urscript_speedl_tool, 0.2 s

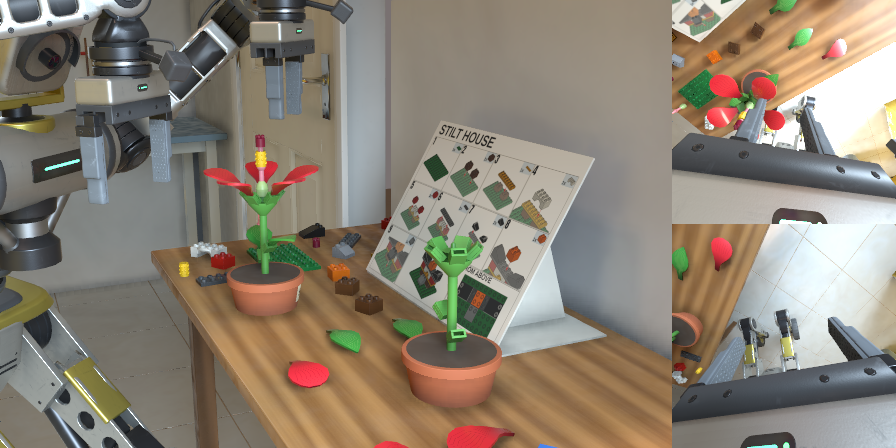R -235 195 940, 0 100 0, -38 0 -92, 110. L -74 145 1198, 0 100 0, -38 0 -92, 47. Base. Camera 475, 0 26 97, 100 2 0

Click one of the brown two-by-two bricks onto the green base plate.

speedl(in_tool([0.000, 0.000, 0.000, 0.00, 0.00, 0.00]), a=5) # right
rq_move(0) # right
speedl(in_tool([0.020, -0.025, 0.042, 0.00, 0.00, -0.29]), a=5) # left
rq_move(147) # left
set_base([0.000, 0.000, 0.00])
